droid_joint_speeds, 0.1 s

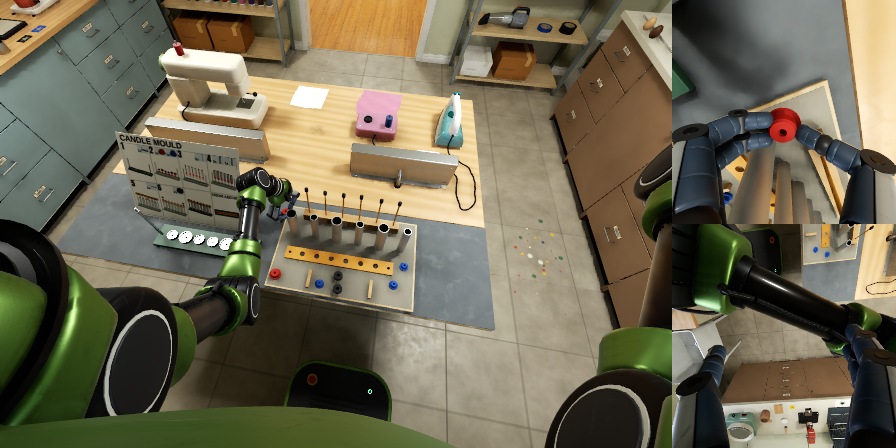R joints 29 80 128 20 115 -14, 234 -343 1587, 0 0 -100, 100 0 0, 126, tips 0 -75 146, 12 74 147, -12 74 147. L joints 13 18 73 31 -63 133, 620 285 916, -3 -5 -100, 88 -47 0, 21, tips 0 19 129, 12 -19 130, -12 -18 131. Torso joints 779. Base. Head 10 59. Camera 102 11 1769, 51 9 -86, 18 -98 0

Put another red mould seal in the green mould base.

[0.00, 0.00, 0.00, 0.00, 0.01, 0.00, 0.00, 0.000, 0.000, 0.000, 0.000, 0.000, 0.000, 0.000, 0.000, 0.000, 0.41, -0.38, 0.66, 0.30, -0.35, -0.76, 0.95, 0.000, 0.000, 0.000, 0.000, 0.000, 0.000, 0.000, 0.000, 0.000, 0.000, 0.000, 0.000, 0.00, 0.00, 0.00]
